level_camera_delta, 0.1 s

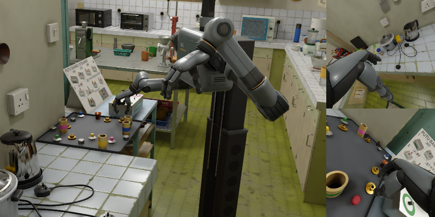R -196 723 1981, -4 100 1, -99 -4 12, 35, tips 17 21 124, 26 72 125, 6 72 124, -13 40 66. L 77 334 1118, 0 100 0, 92 0 38, 96, tips 17 13 122, 29 -106 123, 6 -107 125, -18 -107 121. Base. Camera 791, 2 33 94, 100 -5 0

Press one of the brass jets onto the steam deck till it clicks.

R504510496500500500501t500500500i500500500m500500500r500500500 L500499500
